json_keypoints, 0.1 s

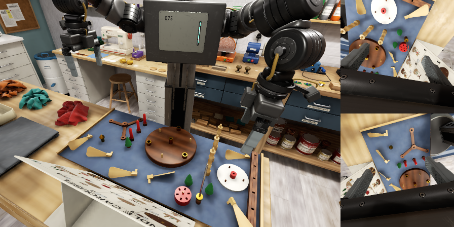R 413 -328 341, 0 0 -100, -96 29 0, 110. L 643 204 295, -2 -12 -99, 98 -21 1, 110. Camera 990 40 587, -80 -8 -59, -12 99 3
{"right": {"points": [412.8, -328.1, 460.9, 475.5, -347.3, 341.2, 351.2, -309.2, 340.5]}, "left": {"points": [644.9, 217.7, 414.6, 706.5, 189.9, 296.0, 579.4, 217.3, 294.8]}}

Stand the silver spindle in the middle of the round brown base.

{"right": {"points": [412.7, -328.2, 460.9, 475.4, -347.2, 341.2, 351.1, -309.2, 340.6]}, "left": {"points": [669.6, 179.1, 385.5, 711.4, 148.6, 268.2, 622.5, 162.4, 267.5]}}
